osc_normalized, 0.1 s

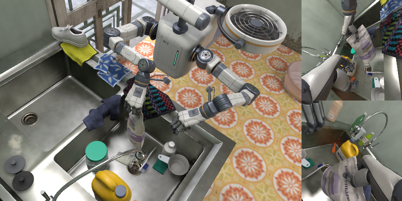R 492 96 325, 11 -2 -99, 92 38 9, 0, tips 33 38 123, 20 46 124, 5 38 121, -12 43 119, -28 49 110. L 431 298 342, 18 0 -98, -63 77 -12, 34, tips 15 -22 125, 21 -71 125, 4 -71 125, -12 -72 122, -27 -74 110. Camera 989 425 1232, -53 -28 -80, -60 79 12

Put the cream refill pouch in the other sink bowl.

[0.003, 0.004, -0.130, 0.000, 0.000, 0.000, 0.99, 0.000, 0.000, 0.000, 0.000, 0.000, 0.000, 0.000, 0.000, 0.000, 0.000, 0.000, 0.000, 0.000, 0.000, 0.000, 0.000, 0.000, 0.000, 0.000, 0.000, 0.000, 0.29, 0.000, 0.000, 0.000, 0.000, 0.000, 0.000, 0.000, 0.000, 0.000, 0.000, 0.000, 0.000, 0.000, 0.000, 0.000]
